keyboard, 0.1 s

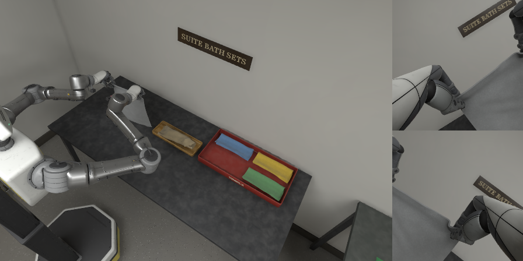R -273 1054 1122, 22 87 45, 39 -50 78, 0, tips 17 39 136, 18 56 136, 7 48 68, -11 47 60. L -452 1068 1235, 37 87 33, -51 49 -71, 0, tips 17 -39 135, 18 -56 136, 7 -48 68, -11 -46 60. Base. Camera 1433, 4 77 64, 100 -6 0

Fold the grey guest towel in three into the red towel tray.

R> d1 f1 s1 L> d1 r2 s1 i1 e1 j1
